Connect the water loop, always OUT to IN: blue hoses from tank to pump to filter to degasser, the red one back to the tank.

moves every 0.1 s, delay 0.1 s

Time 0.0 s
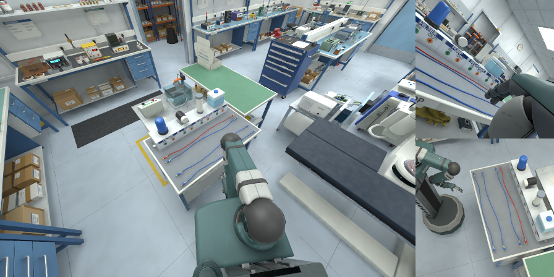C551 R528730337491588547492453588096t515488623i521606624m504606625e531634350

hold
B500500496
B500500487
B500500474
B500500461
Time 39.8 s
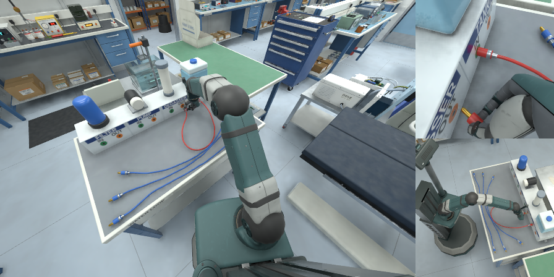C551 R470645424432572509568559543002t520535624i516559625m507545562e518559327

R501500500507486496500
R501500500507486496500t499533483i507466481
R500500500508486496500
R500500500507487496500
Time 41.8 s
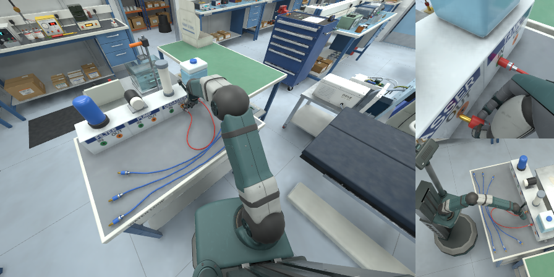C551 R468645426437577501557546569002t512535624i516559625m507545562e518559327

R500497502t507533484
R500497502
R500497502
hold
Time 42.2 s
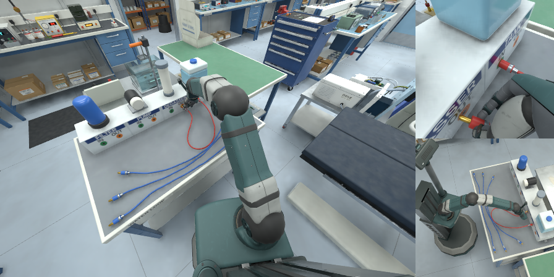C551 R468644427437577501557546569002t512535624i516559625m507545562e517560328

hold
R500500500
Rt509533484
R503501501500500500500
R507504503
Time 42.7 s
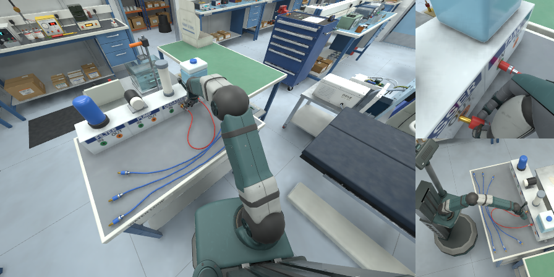C551 R468643427437577501557546569002t512535624i516559625m507545562e518560328

R508505503
R506503500500500500500
R504500497
R503499497
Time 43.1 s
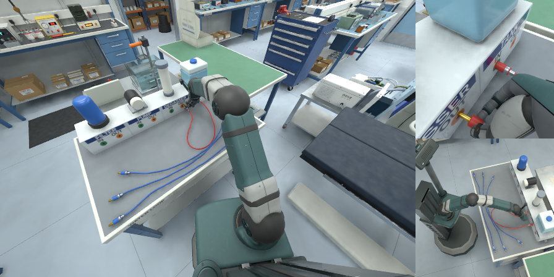C551 R471645428437578501557545568002t515535624i516559625m507545562e518560328

hold
R501500499
R500500499
hold
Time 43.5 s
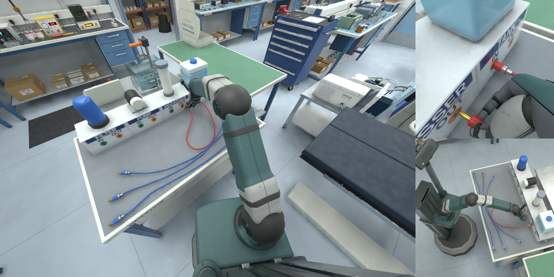C551 R471645427437578501557545569002t516535624i516559625m507545562e519559327

hold
R497501495494510503500
R493502491488519506500
R494502494491515504500
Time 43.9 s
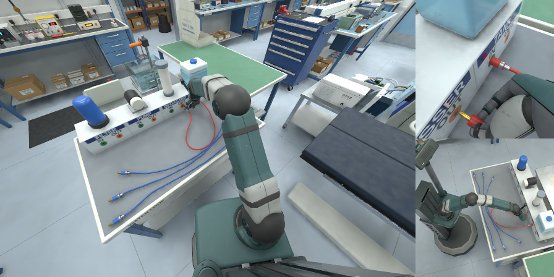C551 R470645426435576503562551560002t516535624i516559625m507545562e518559327

R496501500
R497500503
R497500504
R497500503
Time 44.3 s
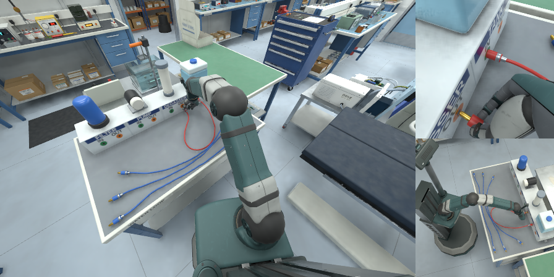C551 R468645426433574505566556551002t516535624i516559625m507545562e517561328

R498499502
R499498502
R500497502
R501496503
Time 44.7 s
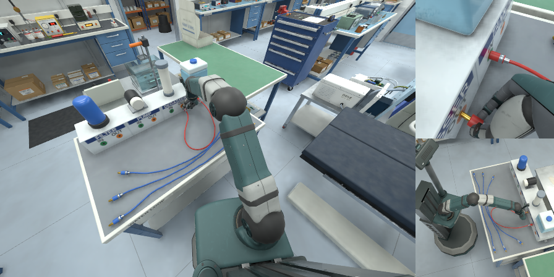C551 R468645427433574505565556551002t516535624i516559625m507545562e517562329

R501496503
R501497502
hold
hold
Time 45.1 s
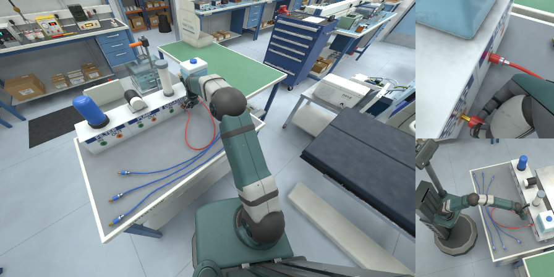C551 R468644428433574505566556551002t515535624i516559625m507545562e517562329

hold
R498498503499501500500
R497497505498502501500
R495497506499502501500
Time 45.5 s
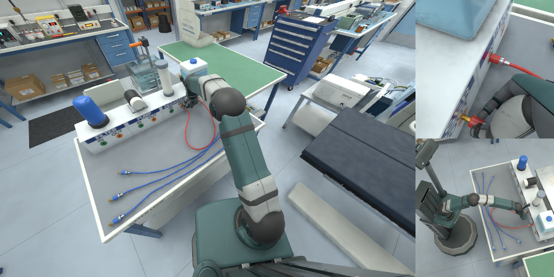C551 R468644428433575504566556550002t515535624i516559625m507545562e516563330

R494497507
R495498506
hold
hold
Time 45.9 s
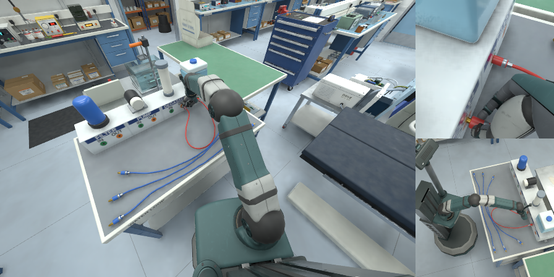C551 R467644430433574504567557548002t514535624i516559625m507545562e516565331

hold
R498499501t506526489i505474488
R499500501t502509497i502491497
R500500500t500499500i500501500
Rt500497500i500503500
R501501497502503502500t500495500i500505500
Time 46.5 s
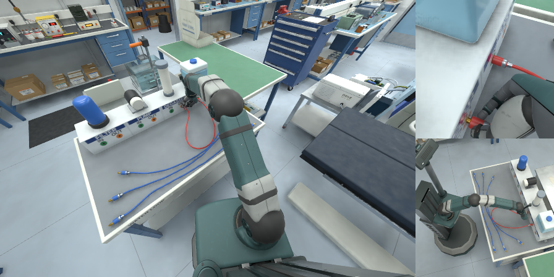C551 R467644430433574505567557549004t514534624i516560625m507545562e516565331

R503502492503505504500t501491500i500508500m500499505
R506503488505508506500i499505500m500499504
R507504487506510508500t501498500i499500500m499500506
R506504488506511509500m499500506
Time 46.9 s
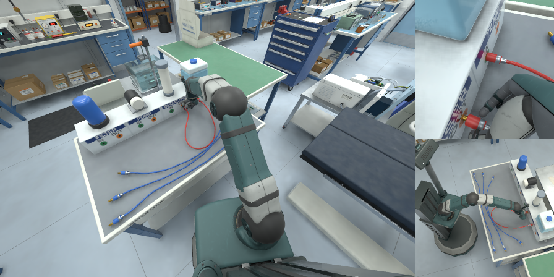C551 R468644427430570513567558546014t514526624i516567625m507544566e517560327

R505503491505510508500t500506500i500496500m499500507
R503502495503507505500i500496500
R501501499501503503500t500504500i500496500m500500503
Rt500503500i500496500
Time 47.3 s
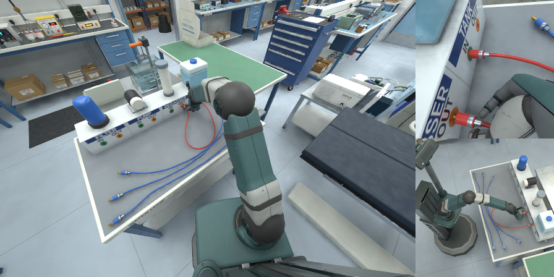C551 R470645424426561528566562541009t515530624i515564625m506543573e519554323

R500500500500500500500t500503500i500496500
Rt500503500i500496500
Rt500504500i500495500
Ri500495500
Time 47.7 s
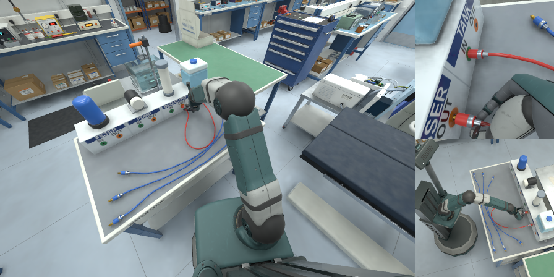C551 R470645424425560529566563541003t515533624i516559625m506543574e519554322

Rt500504500i500498500
Rt501504499i501494498
Rt502515494i503484493m500500497
Rt503526489i505473487
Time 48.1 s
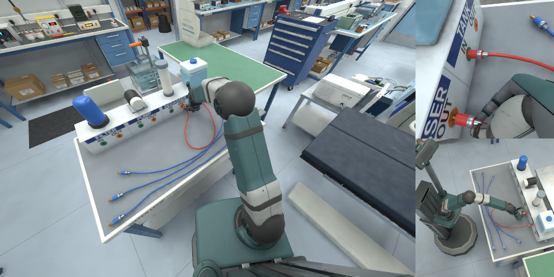C551 R470645424425560529566563541000t515535625i516557626m506543574e519554322

Rt503528488i505472486m500500497
Rm500500497
R499499501m500500497
R498499503m500500497
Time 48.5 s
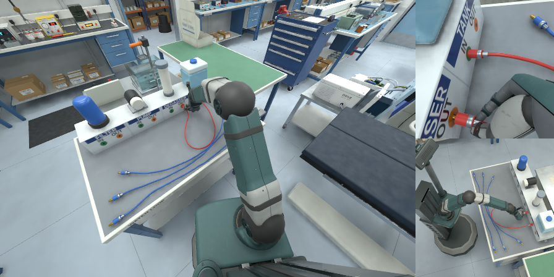C551 R470645424425560529566563541000t516537624i517556625m506544571e519554322

R497499505m500500497
R495498507
R493497509i505472486m500500497
R491497509
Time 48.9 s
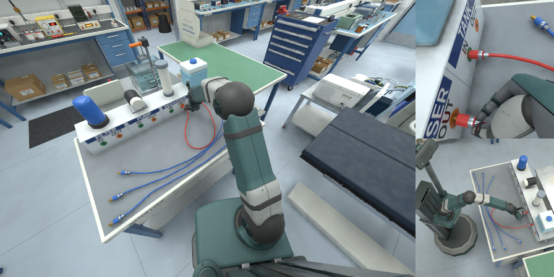C551 R469645425426560529566563541000t514537624i517556625m506544567e518555323

R490497510501500501500m500500497
R490499509
R490497507
R490498507m500501499
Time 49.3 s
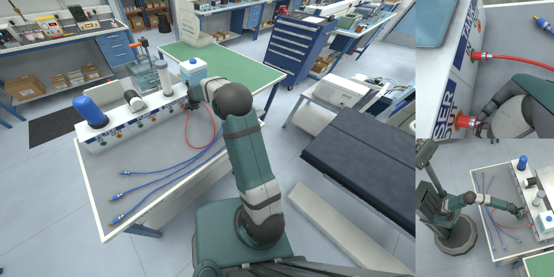C551 R468645427426560529567563540000t512538623i516556625m506544564e518556325

R490498507
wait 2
R494499503t506523490i505474488
R497500499t505511495i503486494m500499505
R499500498t504494500i500504499m500499509
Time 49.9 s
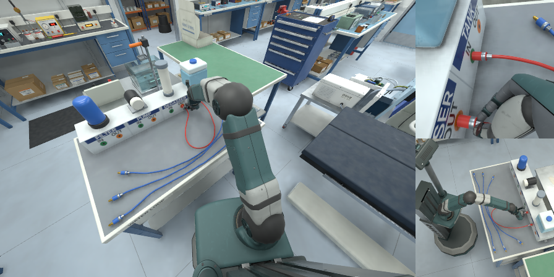C551 R468645426426560529567563540000t512538623i516557625m506545563e518556324

R499500498t503493501i499506500m500499506
R500498499t502485501i498513500m500500503
R503496498t500488501i498513500m500500502
R514485498501498498500t500493500i499508500
